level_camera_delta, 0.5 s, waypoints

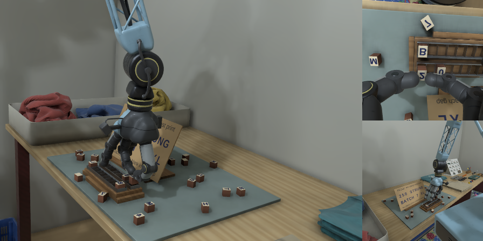R -88 381 903, -3 100 5, -60 -6 80, 8, tips 0 -17 158, 30 105 171, 0 14 160, -30 105 171. Base. Camera 443, 2 25 97, 100 -8 0

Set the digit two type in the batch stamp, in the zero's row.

R500511500500500500492t500502499i500500500m500497498r500500500 B500500500
